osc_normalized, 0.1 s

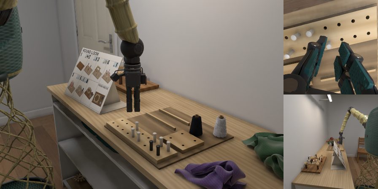R 448 -628 133, 0 1 -100, 52 85 1, 26. Base. Camera -97 -1460 521, 55 77 -33, 81 -58 -1

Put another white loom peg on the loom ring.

[-0.001, -0.001, -0.063, 0.000, 0.000, 0.000, 0.53, -0.001, 0.000, -0.002]
